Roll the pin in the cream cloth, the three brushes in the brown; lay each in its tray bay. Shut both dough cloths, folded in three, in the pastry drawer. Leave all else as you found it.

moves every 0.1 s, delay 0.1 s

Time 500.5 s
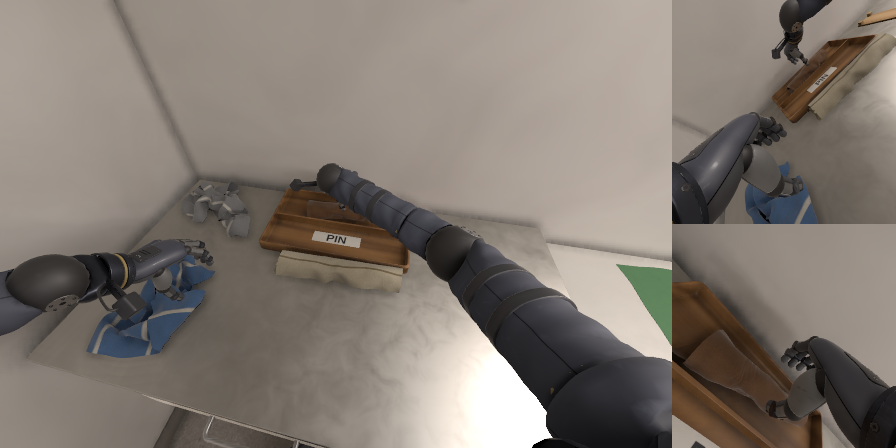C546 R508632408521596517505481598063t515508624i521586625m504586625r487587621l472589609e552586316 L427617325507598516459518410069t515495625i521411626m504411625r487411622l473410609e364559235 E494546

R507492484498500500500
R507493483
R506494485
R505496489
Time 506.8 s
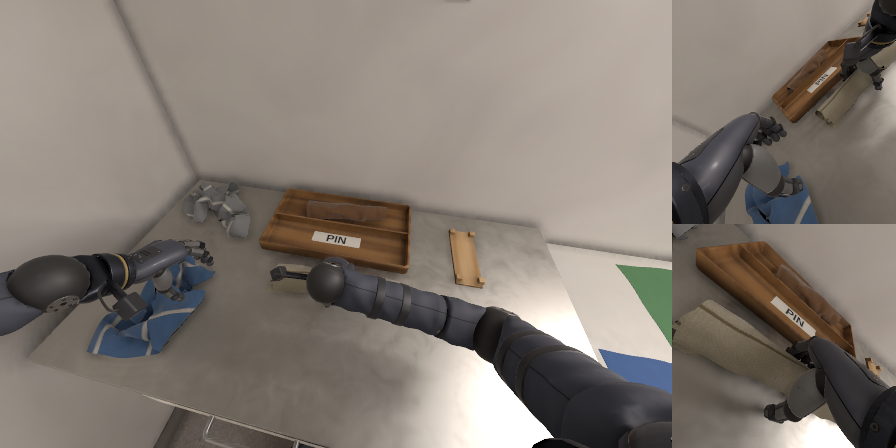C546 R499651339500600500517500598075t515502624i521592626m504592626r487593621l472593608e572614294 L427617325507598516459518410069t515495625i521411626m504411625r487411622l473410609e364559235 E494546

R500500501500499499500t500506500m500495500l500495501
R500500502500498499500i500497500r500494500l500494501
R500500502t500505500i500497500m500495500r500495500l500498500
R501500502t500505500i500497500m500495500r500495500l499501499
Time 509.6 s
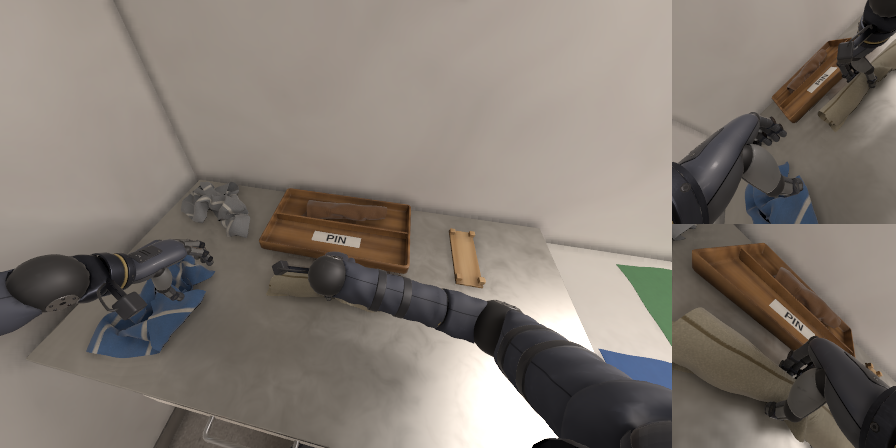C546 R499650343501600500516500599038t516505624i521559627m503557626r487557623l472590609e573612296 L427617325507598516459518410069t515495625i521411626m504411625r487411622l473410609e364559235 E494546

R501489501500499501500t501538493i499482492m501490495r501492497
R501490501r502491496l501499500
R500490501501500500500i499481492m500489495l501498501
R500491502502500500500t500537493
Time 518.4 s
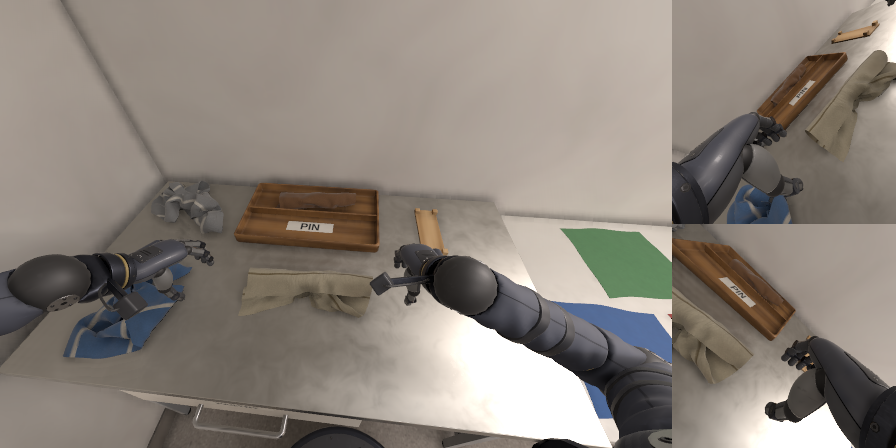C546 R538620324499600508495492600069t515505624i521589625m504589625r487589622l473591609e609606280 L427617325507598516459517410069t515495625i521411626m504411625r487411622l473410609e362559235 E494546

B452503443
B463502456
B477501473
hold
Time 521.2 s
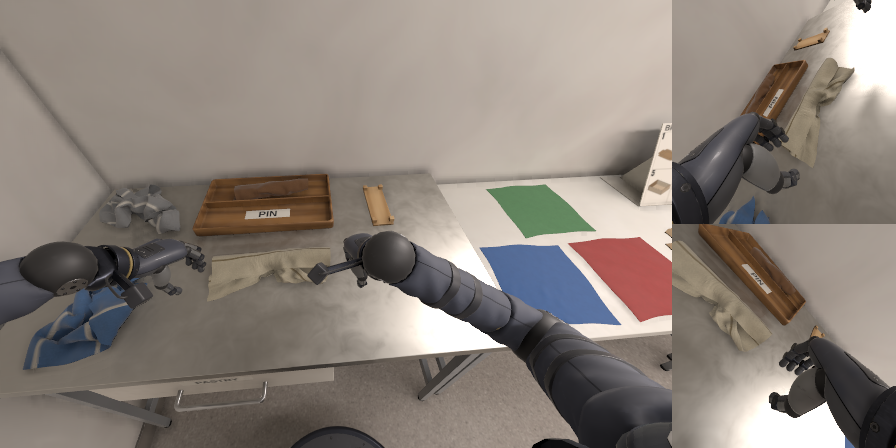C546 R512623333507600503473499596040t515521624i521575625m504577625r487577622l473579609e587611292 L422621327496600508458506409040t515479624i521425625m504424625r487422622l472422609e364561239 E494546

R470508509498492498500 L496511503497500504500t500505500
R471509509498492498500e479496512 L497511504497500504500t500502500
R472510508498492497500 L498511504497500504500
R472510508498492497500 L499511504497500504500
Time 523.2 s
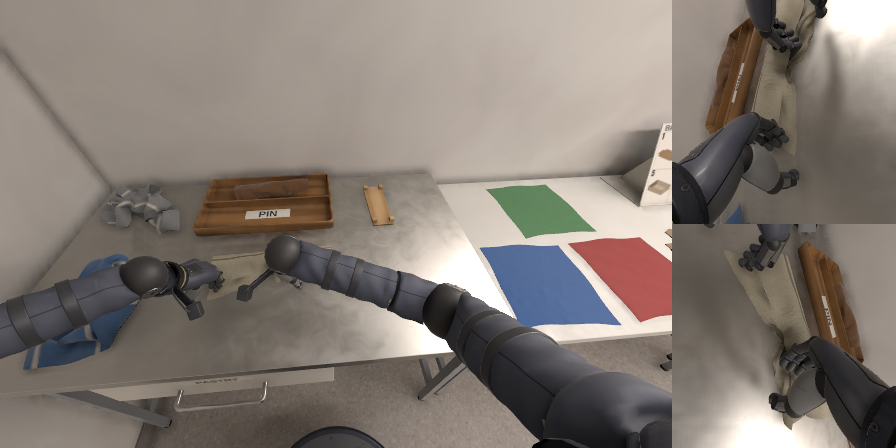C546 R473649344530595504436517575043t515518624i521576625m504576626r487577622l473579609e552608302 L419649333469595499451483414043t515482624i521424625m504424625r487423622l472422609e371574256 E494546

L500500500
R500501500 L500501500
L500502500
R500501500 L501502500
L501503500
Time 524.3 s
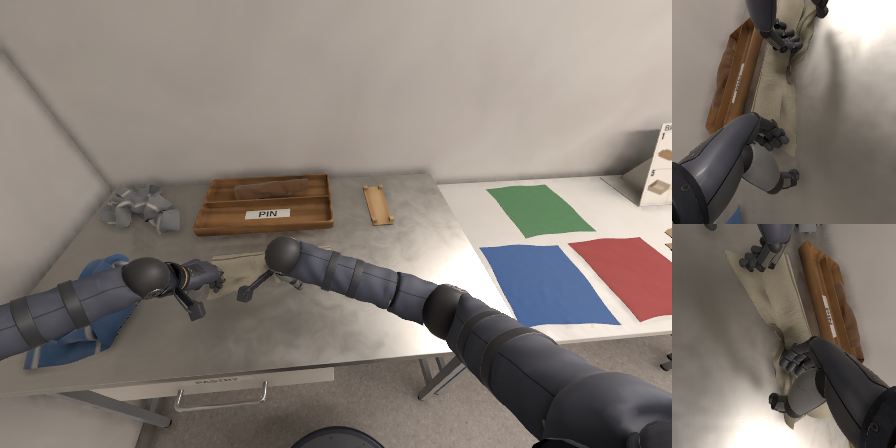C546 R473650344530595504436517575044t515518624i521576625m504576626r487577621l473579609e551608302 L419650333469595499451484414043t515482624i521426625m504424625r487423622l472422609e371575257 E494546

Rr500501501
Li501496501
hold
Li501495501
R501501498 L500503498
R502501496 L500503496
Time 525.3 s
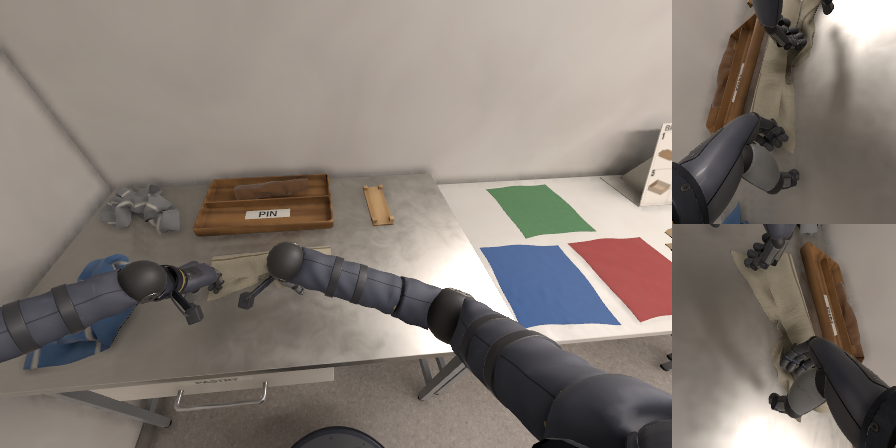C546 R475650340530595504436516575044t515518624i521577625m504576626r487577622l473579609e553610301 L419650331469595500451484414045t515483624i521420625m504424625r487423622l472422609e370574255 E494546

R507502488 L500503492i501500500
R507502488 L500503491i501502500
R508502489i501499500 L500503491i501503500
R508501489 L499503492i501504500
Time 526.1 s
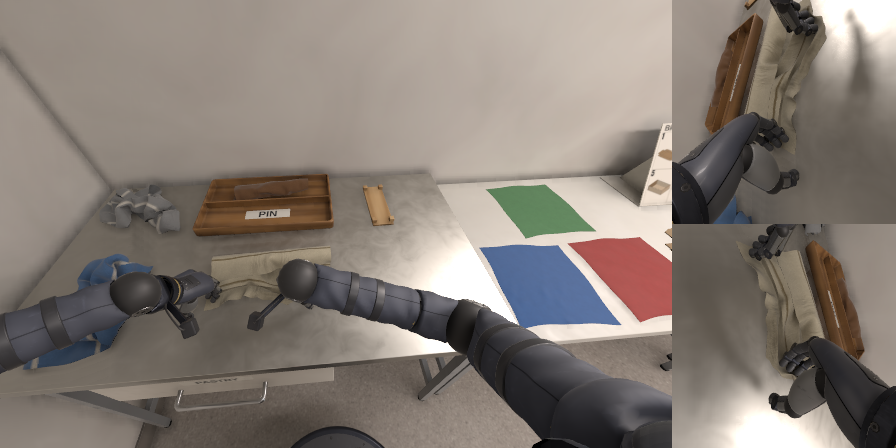C546 R481650331529595504436516575044t515518624i521577625m504576626r487577622l473579609e561613298 L419650325469595500451484414044t515483624i521423625m504424625r487423622l472422609e369573251 E494546

R512502491 L500503492i500502501
R513502492 L499503492
R513502493 L499503493
R513502494 L499504493i501501500
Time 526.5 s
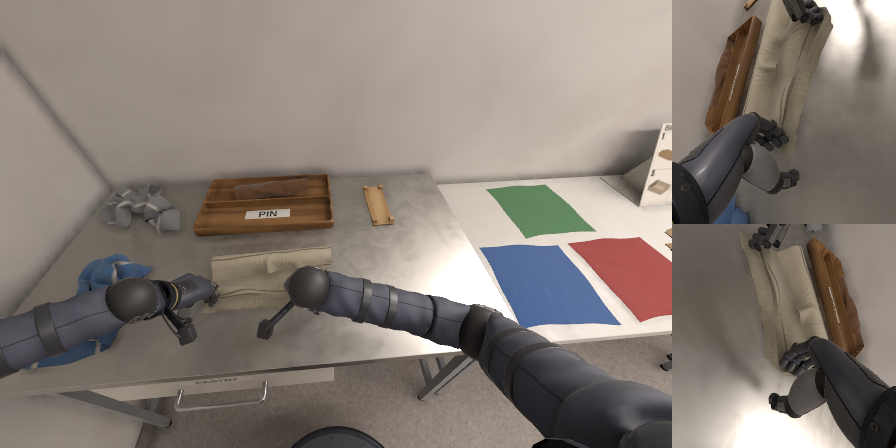C546 R486650327529596504436516575044t515518624i521577625m504576626r487577622l473579609e566614296 L419650323470595500451484414044t515483624i521424626m504424625r487423622l472422609e368573249 E494546

R513502495i500498500 L500504493
R514502496 L500504492
R514502496i500497500 L500503493
R515502497 L499503493
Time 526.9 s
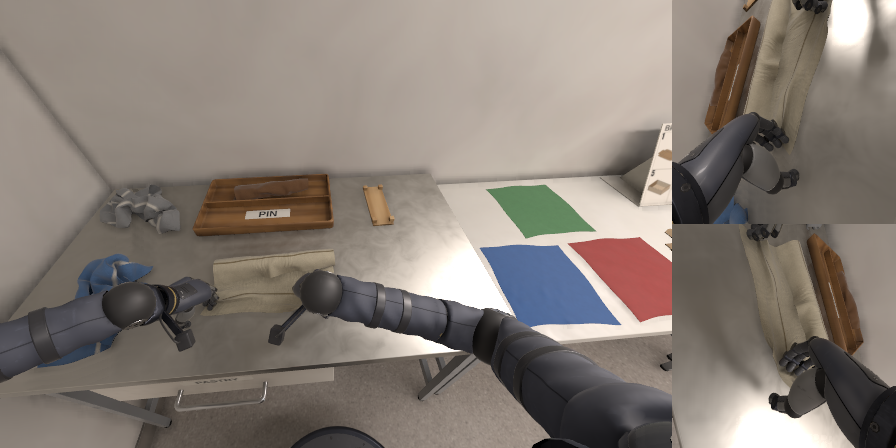C546 R492650325529596504436516575044t515518624i522577625m504576626r487577622l473579609e571615294 L419650320470595500451484414043t515483624i521424626m504424625r487423622l472422609e367572248 E494546

R515502497i499497500 L499503494i501500499
R515502498 L499503494
R513502499 L500503495
R510502499 L500502496
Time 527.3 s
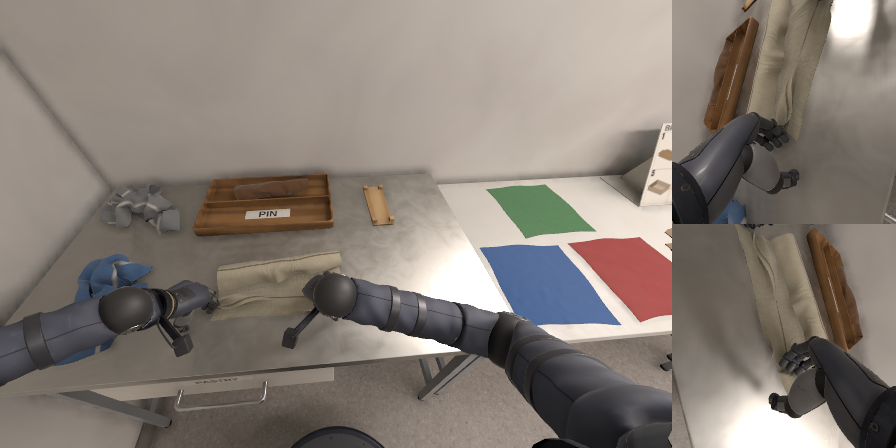C546 R498650324529595504436516575043t515518624i521576625m504576626r487577622l473579609e577615292 L419650318469595499451484414044t515483624i521424625m504424625r487423622l472422609e367572247 E494546

R507502500
Li500500501
hold
hold
R501494500 L500495499
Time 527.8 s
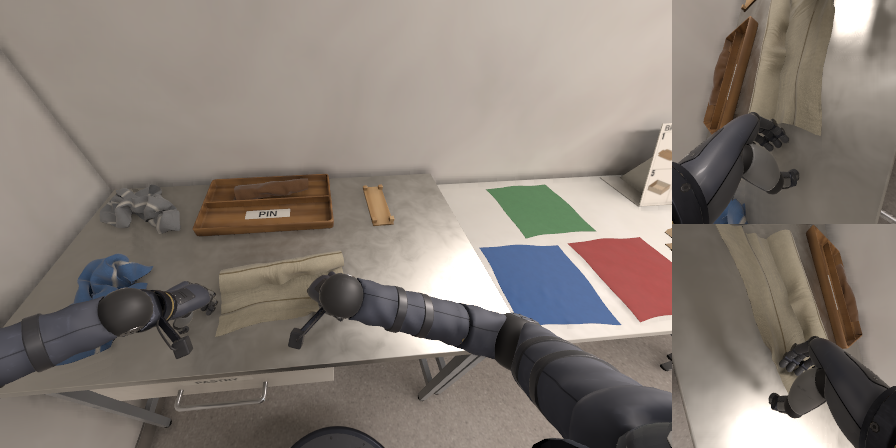C546 R500650324529595504436516575043t515518624i521575625m504576626r487577622l473579609e579615292 L419650318469595499451484414043t515483624i521424625m504424625r487423622l472422609e367572246 E494546

R501486500i501500500 L500488499
R500482500500502501500 L500483500500497499500
R500483501501505502500i500501500 L500483500501494497500
R500486501501507504500i500501500 L501486500501491496500
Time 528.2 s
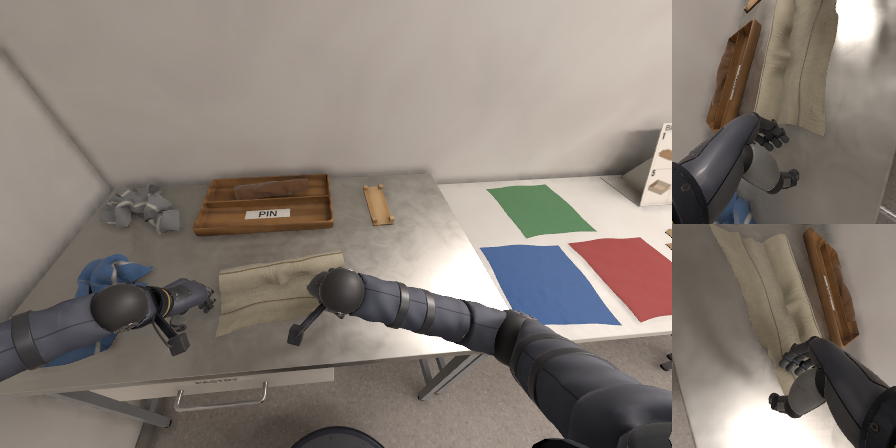C546 R500645323529596503437517576043t515518624i521575625m504576626r487577622l473579609e579614293 L419646317470595498453484414043t515483624i521424626m504424625r487423622l472422609e366570245 E494546

R501490502500508505500 L503490501502488495500
R502492504500509505500 L505492502502487495500
R502493505501509506500 L507493502502487495500
R501493505501509506500 L509494501502487494500
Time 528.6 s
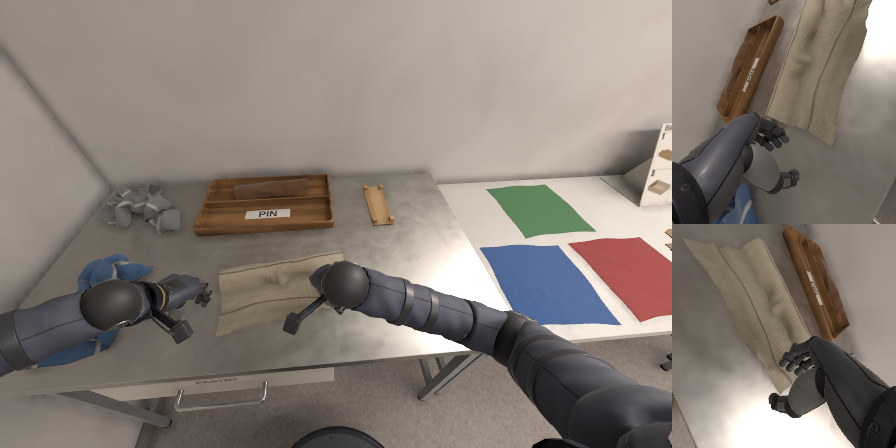C546 R500640324523597501446512583043t515518624i521576625m504576626r487577622l473579609e579614292 L421640318477597497467489406043t515483624i521424626m504424625r487423622l472422609e366569244 E494546

R502494505501509505500 L510494501502487494500
R502495507501509505500 L512494502502488495500
R502496508500509506500 L513496503502488495500
R503496509500509506500 L516497503502487495500
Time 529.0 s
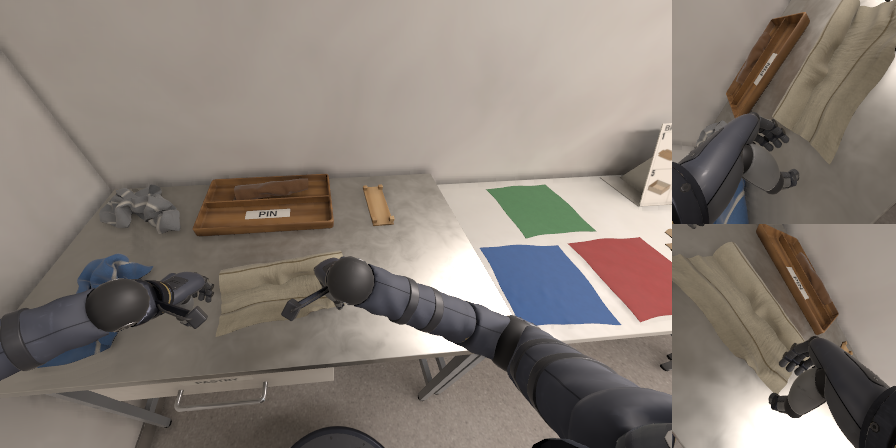C546 R501638327515599500457507590043t515518624i521576625m504576626r487577622l473579609e579616291 L425638318486599496485494401043t515483624i521424626m504424625r487423622l472422609e367571246 E494546

R503497510501509505500 L517497503502487495500
R503498510501509505500 L518498503502487495500
R502499510501509505500 L519499503502488495500
R502500509501507504500 L516499502502491495500
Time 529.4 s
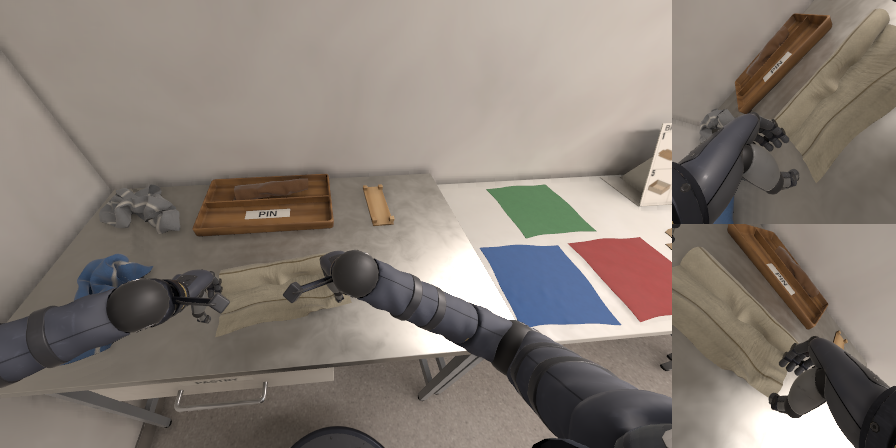C546 R501636331506600499469503595043t515518624i521576625m504576626r487577622l473579609e579617289 L433637320495600497505497400043t515483624i521424626m504424625r487423622l472422609e369576251 E494546

R502500507500505503500 L512499502502493497500e505506510
R502500503500503502500 L506500501501496499500
hold
R500500500
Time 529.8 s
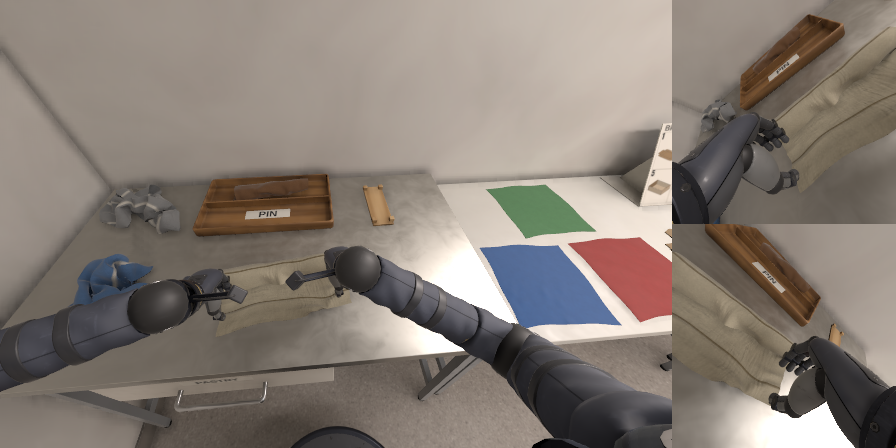C546 R502636334501600499477501597043t515518624i521576625m504576626r487577622l473579609e579618288 L439636321500600500516500401043t515483624i521424626m504424625r487423622l472422609e372580256 E494546

hold
L500500500
hold
L501500500
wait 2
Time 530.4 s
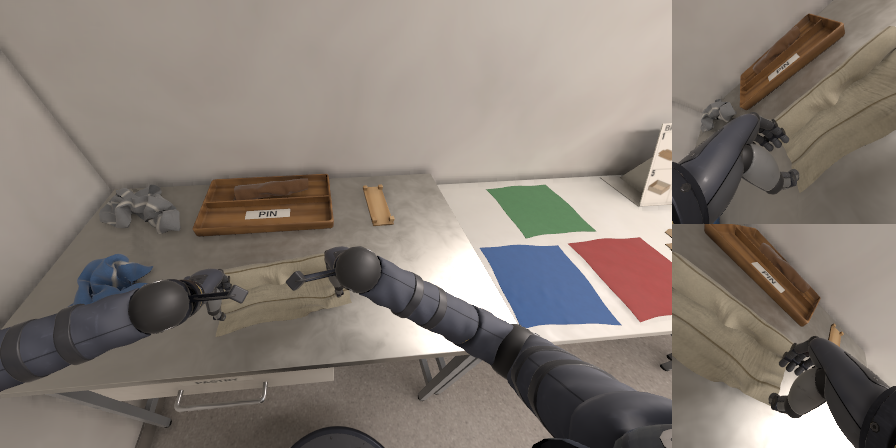C546 R502636334501600499477501597043t515518624i521576625m504576626r487577622l473579609e579618288 L439637321500600500515500401043t515483624i521424626m504424625r487423622l472422609e372580256 E494546

hold
R500501500 L501502500
R499503501 L501504501500499500500
R499506501e502499501 L501506501
R499508502 L501507501500499500500
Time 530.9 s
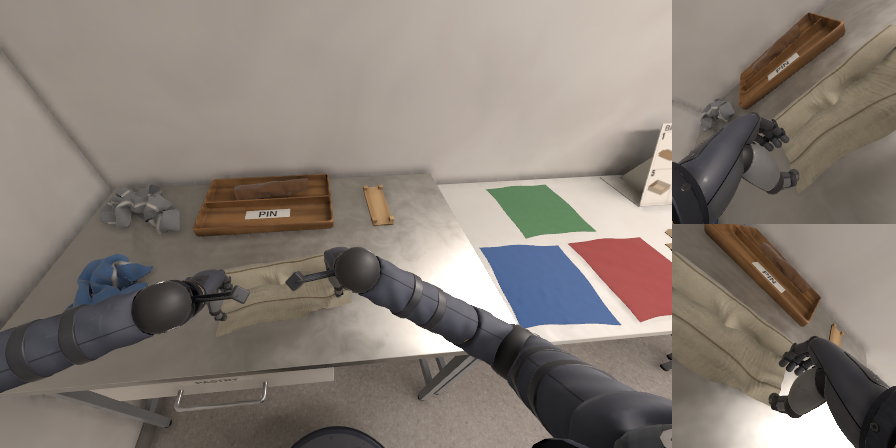C546 R501637334501600499477501597043t515518624i521576625m504576626r487577622l473579609e579618288 L439638321500600499516499401043t515483624i521424626m504424625r487423622l472422609e372581256 E494546

R499508502 L501508501500498500500
R498508502500499501500 L501508501
R498508502 L501507501500499500500
R499508502 L501507501500498500500
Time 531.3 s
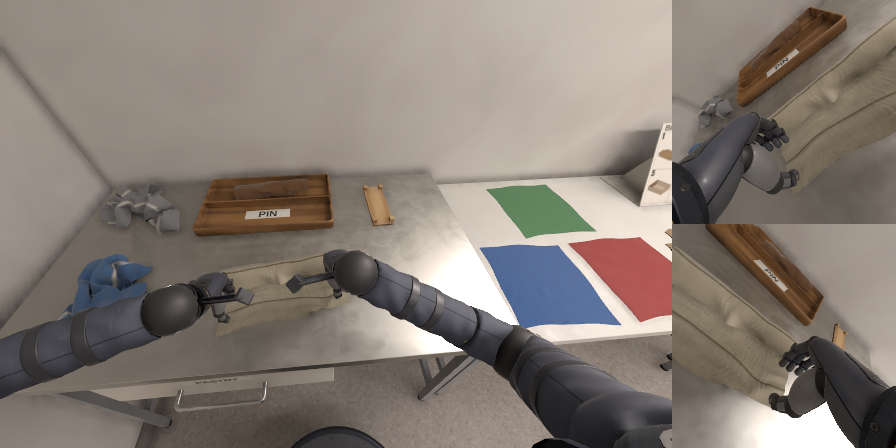C546 R501641335500600499477501597043t515518624i521576625m504576626r487577622l473579609e580618287 L439641321500600499518499402043t515483624i521424626m504424625r487423622l472422609e374583257 E494546

R499508502 L501508501
R499508502501500500500 L501508501500499500500
R499508502 L501508501500498500500
R499508502 L501508501
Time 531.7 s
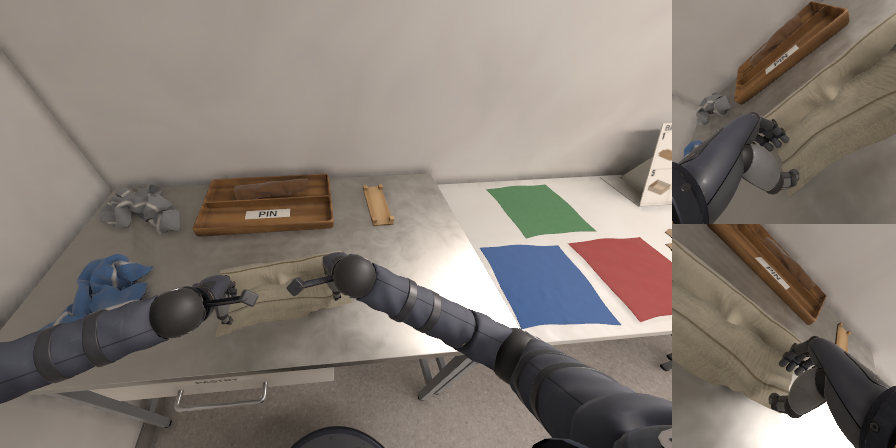C546 R500645336500600500476500597043t515518624i521576625m504576626r487577622l473579609e580618286 L440645322500600499521499402043t515483624i521424626m504424625r487423622l472422609e375585257 E494546

R498507502500499500500 L501508501500499500500
R498507502 L501508501501498500500
R499508502 L501507501
R499508501 L501507501500499500500
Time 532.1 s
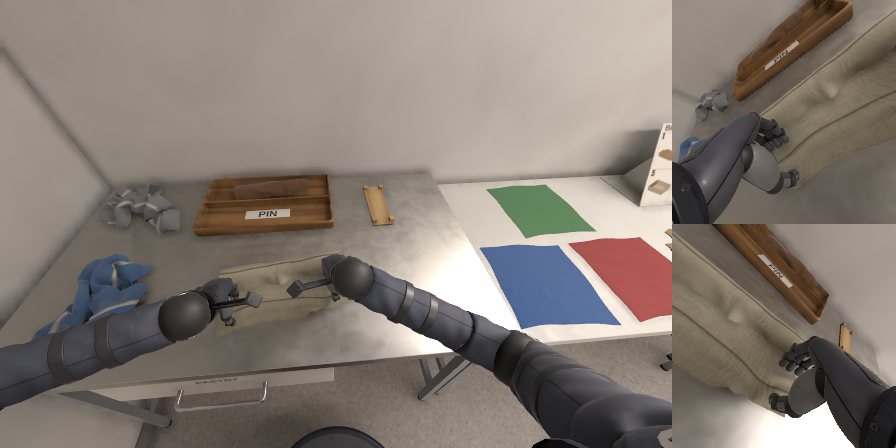C546 R500648337500600500476500597043t515518624i521576625m504576626r487577622l473579609e579619286 L440648322500600500523500403043t515483624i521424626m504424625r487423622l472422609e376587258 E494546

R499506501 L501506501
R499505501 L500504500500499500500
L500502500
hold
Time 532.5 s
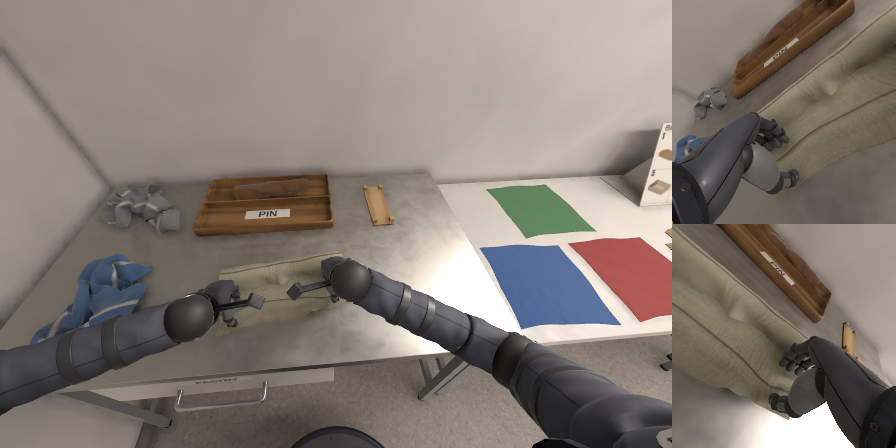C546 R499651338500600500476500597043t515518624i521576625m504576626r487577622l473579609e579620285 L440651323500600500524500403043t515483624i521424626m504424625r487423622l472422609e377589258 E494546

hold
L500500500
R500501500 L500502500
R500503500 L500503500
R500504500 L501504500
R500504500500500501500 L500504500
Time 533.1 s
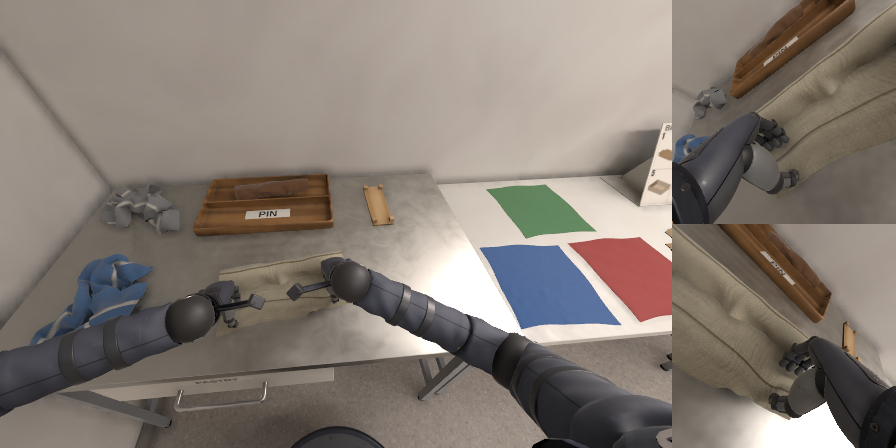C546 R499651338500600500476500597043t515518624i521576625m504576626r487577622l473579609e579620285 L440651323500600500524500403043t515483624i521424626m504424625r487423622l472422609e377589258 E494546

R501505500 L500505499i500499500
hold
hold
R500506501t500499501
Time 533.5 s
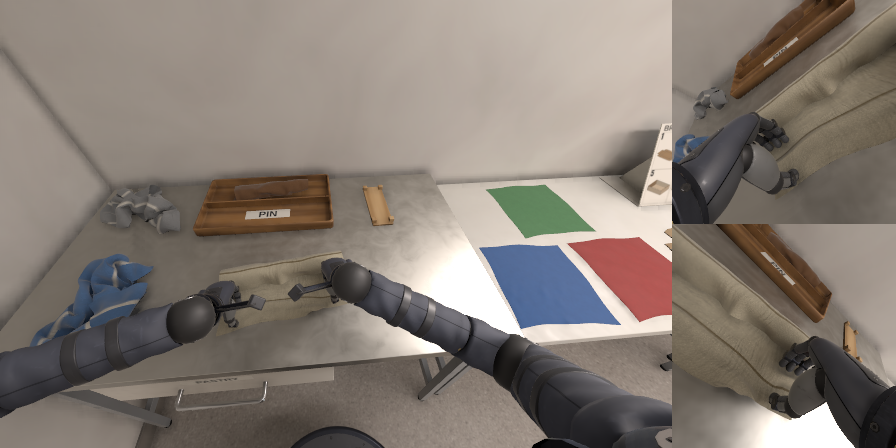C546 R499652338499600500476500597043t515518624i521576625m504576625r487577622l473579609e579620285 L440652323500600501525500403043t515482624i521424625m504424625r487423622l472422609e377589259 E494546

Rm499501500 Lt501501501
R500505500
R501505500 Li499499500
Rt501499500 Lt501502500
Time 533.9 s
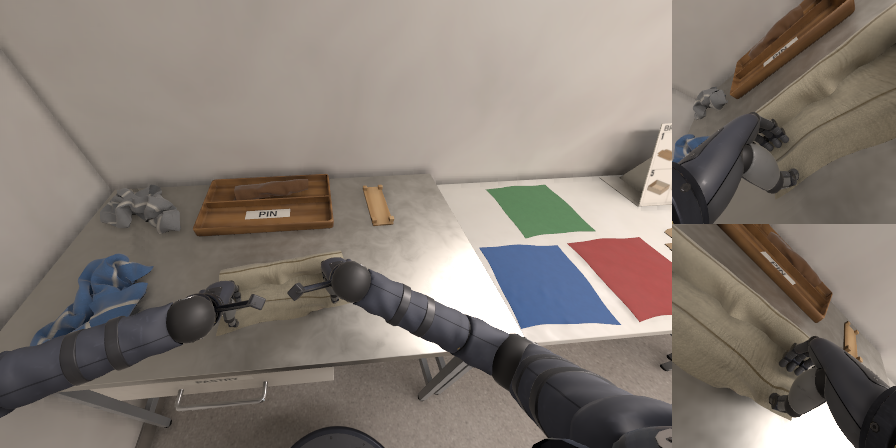C546 R499652338499600500476500597043t514518625i521576625m504577625r487577622l473579609e579620285 L440652323500600500524500403043t515482624i521424625m504424625r487423622l472422609e377589259 E494546

Rm501500500
Rt501498500
hold
R500504500 Lt501502501i501500500
Rm500499500
Lt502502501
Rt501503500i500496500m500496500r500496500l500496500 L500504500t501497500i500504500m500504500r500505499l500505500
R500505501t500504500i500495500m500495500r500495500l500495500 Lt501495500i500505500m500505500r500506499l500506500
R500505502i500495500m500495500r500495500l500495500 L499504502i500505500m500505500r500506500l500506500
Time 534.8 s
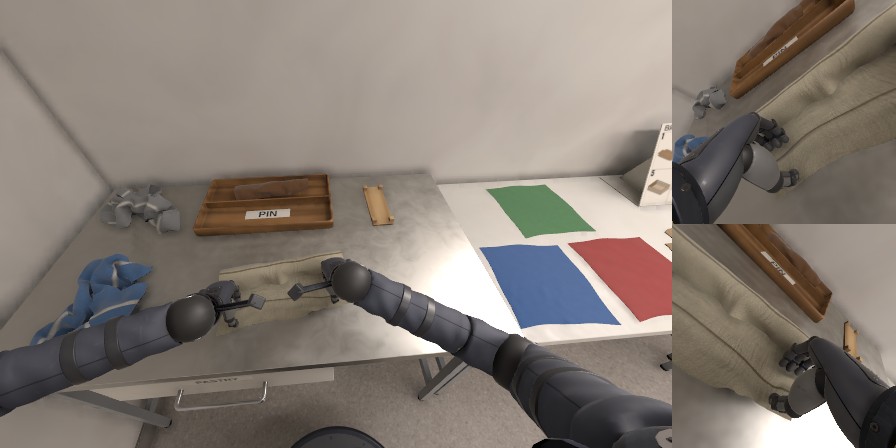C546 R499652338499600500476500597043t515518624i521575625m504575625r487576622l473578609e579620285 L440652323500600500524500403042t515482625i521424625m504425625r487424622l472423609e377589259 E494546

R500504503t500504500i500495500m500495500r500495500l500495500 L499504503t500495500i500505500m500505500r500505500l500506500
R500505504t500504500i500495500m500495500r500495500l500495500 L499505503t500495500i500505500m500505500r500505500l500505500
R500505504t500504500i500495500m500495500r500495500l500495500 L498505503t500495500i500505500m500505500r500505500l500505500
R500505503t501505500i500495500m500495500r500495500l500495500 L498504503t501494500i500505500m500505500r500505500l500505500
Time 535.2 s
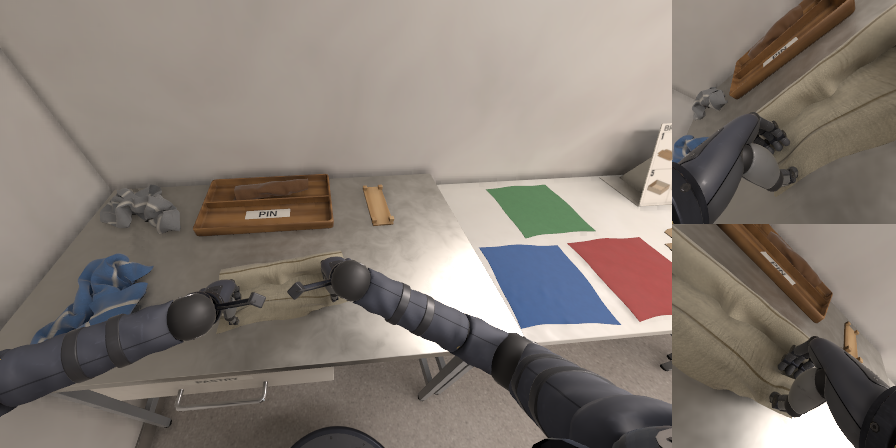C546 R499652339499600500476500597034t514520624i521568625m504569625r488569622l473571609e579620285 L440652324501600500524500403032t514478625i521431625m504431625r487431621l472431609e377589259 E494546

R500505503i500495500m500495500r500495500l500495500 L498505503t501494500i500505500m500505500r500505500l500505500
R500505504t501505500i500495500m500495500r500495500l500495500 L498505503t500494500i500505500m500505500r500505500l500505500
R500505504t500505500i500495500m500495500r500495500l500495500 L498505503t500494500i500505500m500505500r500505500l501505500
R500505503t500505500i500495500m500495500r500495500l500495500 L499505503t500494500i500506500m500505500r500505500l501505500
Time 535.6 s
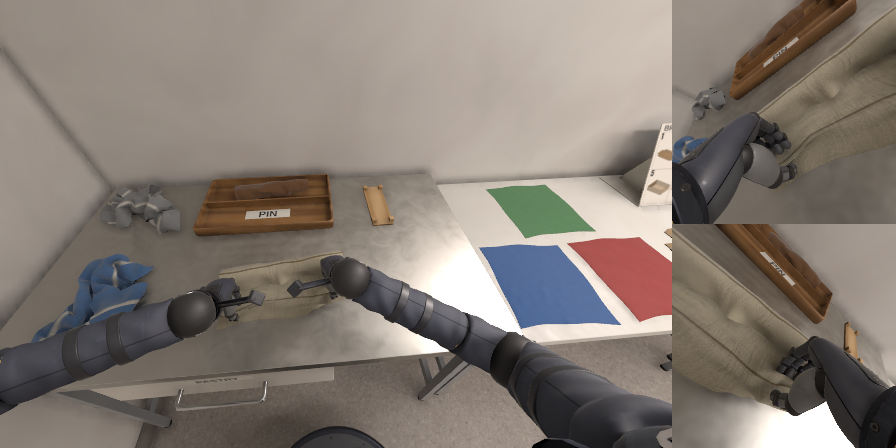C546 R498652340499600500476500597025t515523624i521562625m504563626r488563622l472565609e578620286 L440652325501600500524500403021t515473625i521436626m504438625r487437622l472437609e377589259 E494546

R500505503t500505500i500495500m500494500r500495500l500495500 L499505503t500494500i500506500m500505500r500505500l500505500
R500505504t501505500i500494500m500494500r500495500l500495500 L498505503t501494500i500506500m500505500r500505500l500504500
R500505504t501505500i500494500m500494500r500494500l500495500 L498505503t501494500i500506500m500505500r500505500l500504500
R500505503t500506500i500494500m500494500r500494500l500495500 Lt500494500i500507500m500505500r500505500l500505500
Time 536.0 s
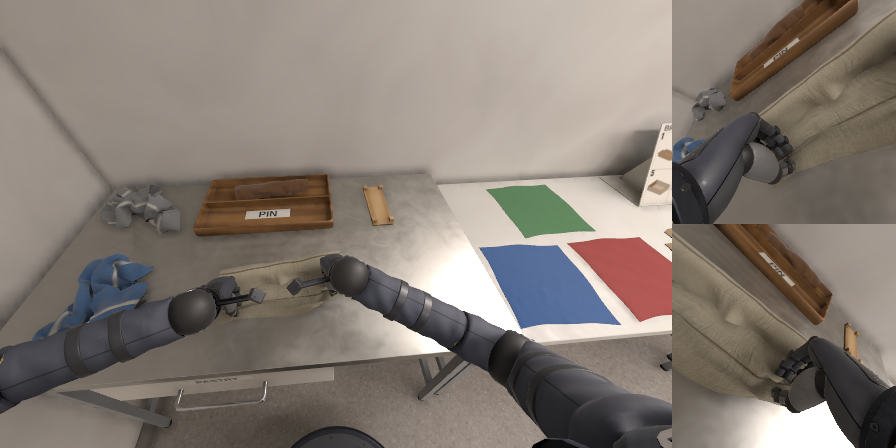C546 R498651341499600500476500597014t515528624i521556626m504557626r487557622l472558609e578619286 L440651326501600500524500403008t515466625i521443626m504444625r487444622l472443609e377589260 E494546

R500505503t500505500i500494499m500494499r500494500l500495500 L498505502t500494500i500507499m500505500r500505500l500505500
Rt500506500i500493498m500494499r500494500l500494500 L498505502t500494500i500507498m500505500r500506500l500505500
Rt501507500m500495500 L498506502t500498499m500506499l500504500
R500505502t501506500 Lt501485495i499509497m500504498
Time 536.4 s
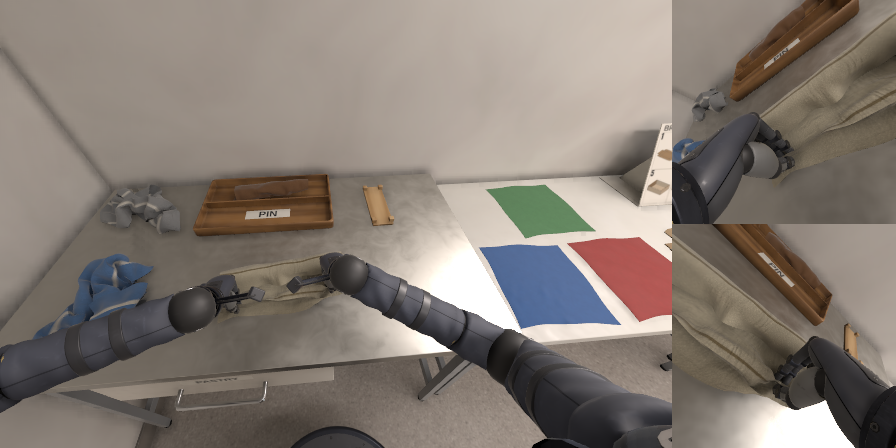C546 R498651342499600500476500597002t514533624i521549625m504550625r487549622l472552609e577619287 L440651327501600500524500403000t515463626i522448626m504449626r487450622l472449609e377589260 E494546

Rt501508498i499497499m500498499 Lt503473489i498515494m501506496
Rt502520493i498490496m500494497 Lt504465484i497519491m501507495
Rt504530487i497484493m500491495
Rt505532486i498483492m501490495 Lt504466484m501509495
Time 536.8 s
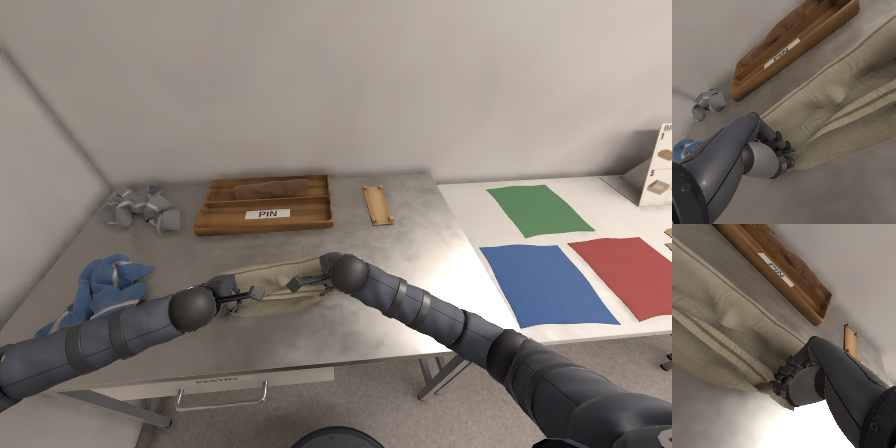C546 R498651342499600500476500597000t514534625i521548625m504549626r487547622l472549609e577619287 L439651328501600500524500403000t515462625i523449626m504450626r487453622l472451609e378589260 E494546

Rt505533485
hold
Rm500491495
hold
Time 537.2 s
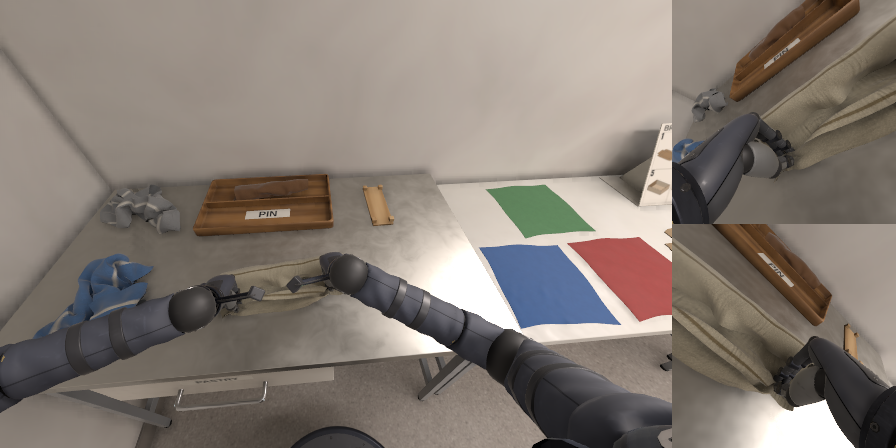C546 R498651343499600500476499597000t514536624i521547625m506548626r487547622l472549609e577619287 L439651327501600500524500403000t515461625i523448626m506449626r487453622l472451609e377589260 E494546

hold
R501502500 L499503501
R501499500 L498500502
R501495501500500499500 L498495503
R501490502500501499500 L498490503500501500500
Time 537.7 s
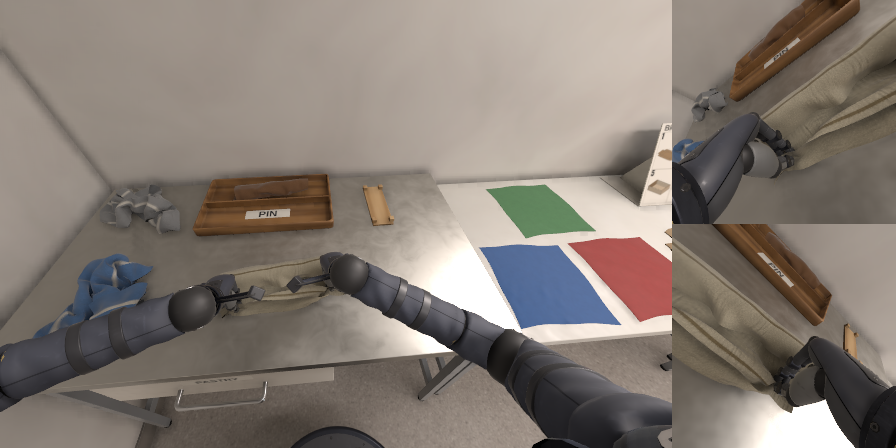C546 R498651342499600500476500597000t514536624i521547625m506548626r487547622l472549609e578619286 L439651327500600500524500403000t515461625i523448626m506449626r487453622l472451609e378589260 E494546

R500488502 L498488503
R500488502 L498489504500501501500
R499489503499500500500 L499489505
R499490504498500499500 L499489506499500500500
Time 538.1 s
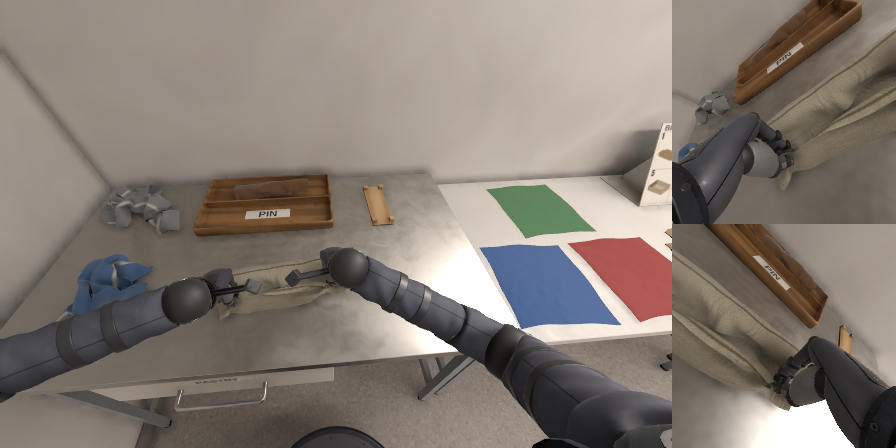C546 R498646343500600500477500597000t514536624i521547625m506548626r487547622l472549609e577618288 L438647329500600500523500403000t515461625i523448626m506449626r487453622l472451609e377587260 E494546

R499490506498500499500 L498490507498500499500
R499490507498500499500 L498491508498500499500
R499491508498500500500 L498491508498500500500
R498491509498500500500 L499491508498500500500
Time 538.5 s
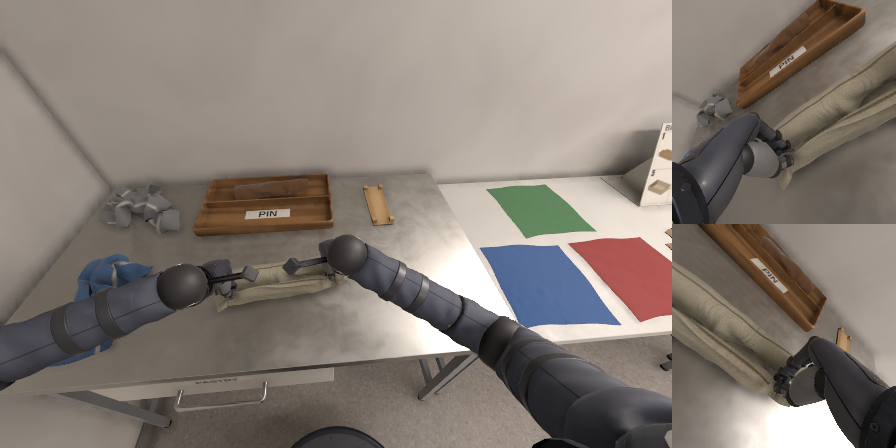C546 R498642345502600497477503597000t514536624i521547625m506548626r487547622l472549609e574616292 L438642332501600497523497403000t515460625i523448626m506449626r487453622l472451609e377585262 E494546

R498493508 L499493507498500500500
R499495506 L499495506
hold
L500499500
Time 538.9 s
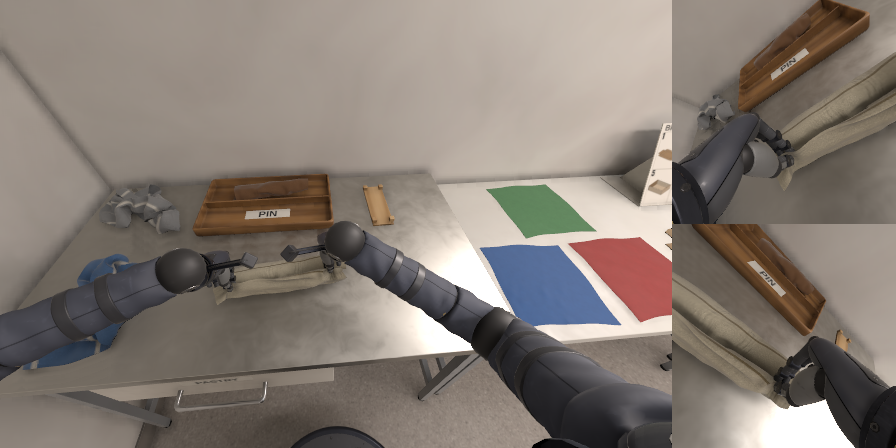C546 R497639348502600495477505597000t514536624i521548625m506548626r487547622l472549609e572614294 L437639335501600495523495403000t515460625i523448626m506449626r487453622l472451609e377584264 E494546

R500500500
hold
R499500500499500500500
R499499502 L499499502499500499500
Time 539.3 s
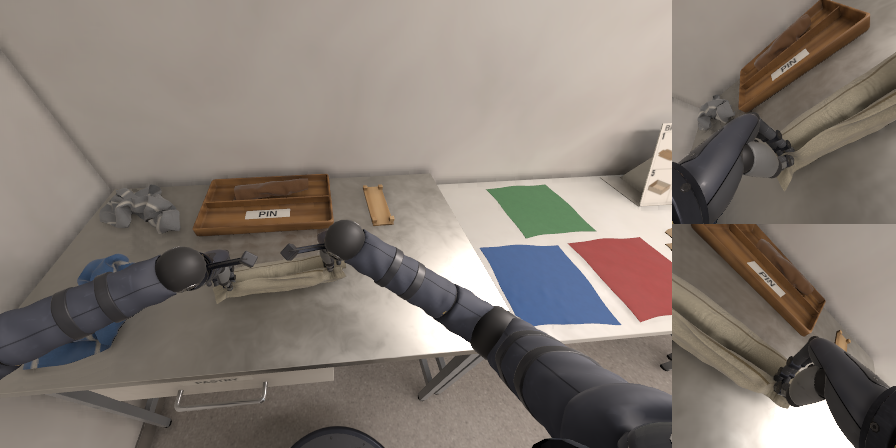C546 R497639349502600495477505597000t514536624i521548625m506548626r487547622l472549609e572614295 L437639335501600495523495403000t515460625i523448626m506449626r487453622l472451609e377584264 E494546

R499497504498501500500 L499497504498500499500
R498495507497501499500 L498495507498500499500
R497494510497500499500 L498494510498500499500
R498495511497500499500 L498495511497500499500
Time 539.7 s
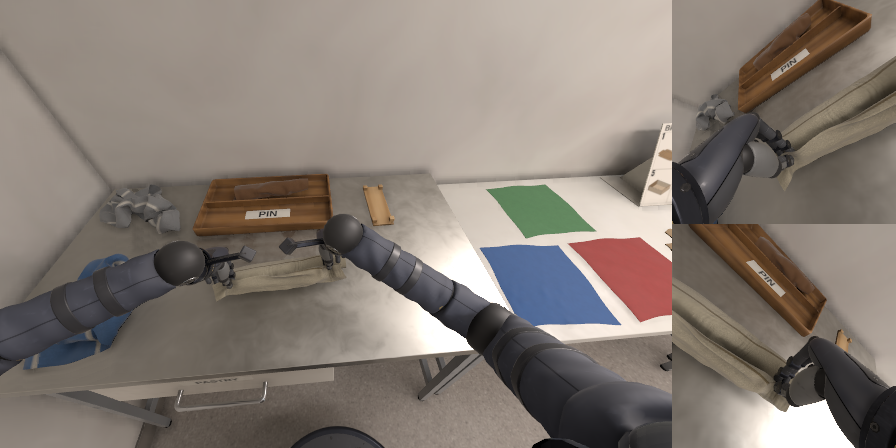C546 R496638350502600492478508597000t514536624i521548625m506548626r487547622l472549609e570613296 L437638337502600493523492403000t515460625i523448626m506449626r487453622l472451609e378583265 E494546

R497496511497500500500 L498496511496500499500
R497497511497500500500 L498496511496500499500
R498498511497500499500 L497497511497500499500
R498498512496500499500 L497498512497500499500e503495509
